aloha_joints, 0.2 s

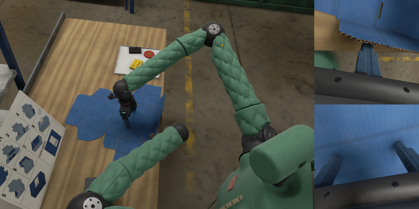R joints -55 133 46 110 116 -77 41, 690 -287 877, -21 -3 -98, 13 -99 0, 100. L joints 111 13 -101 130 76 -73 132, 500 -165 907, 37 -18 -91, 14 -96 24, 0. Torso joints 512. Base. Camera 396 521 2019, 13 -63 -76, -95 -31 10
[1.939, 0.219, -1.771, 2.273, 1.330, -1.271, 2.307, 0.00, -0.957, 2.324, 0.810, 1.925, 2.023, -1.340, 0.708, 0.91, 0.512, 0.000, 0.000, 0.000]

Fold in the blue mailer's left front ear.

[1.940, 0.217, -1.770, 2.273, 1.336, -1.274, 2.306, 0.00, -0.963, 2.322, 0.806, 1.927, 2.022, -1.339, 0.706, 0.91, 0.512, 0.000, 0.000, 0.001]
